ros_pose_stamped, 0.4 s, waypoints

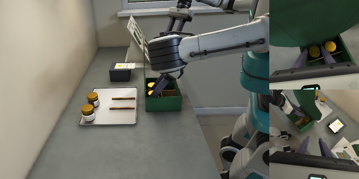R 477 -177 220, 21 45 -87, 90 -43 0, 45. L 461 104 69, 53 14 -84, 26 -97 0, 60. Base. Camera 200 795 523, 39 -77 -51, -90 -43 -5
right_pose: {position: {x: 0.4773, y: -0.1771, z: 0.2199}, orientation: {x: -0.815, y: -0.518, z: -0.219, w: 0.137}}
right_gripper: {position: 0.0447}
left_pose: {position: {x: 0.4610, y: 0.1044, z: 0.0695}, orientation: {x: -0.950, y: -0.125, z: -0.283, w: 0.037}}
left_gripper: {position: 0.0602}
base: {forward: 0.0000, left: 0.0000, turn_left: 0.000}

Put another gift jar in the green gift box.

left_pose: {position: {x: 0.4521, y: 0.1076, z: 0.1377}, orientation: {x: -0.951, y: -0.121, z: -0.283, w: 0.035}}
base: {forward: -0.0001, left: 0.0000, turn_left: 0.000}
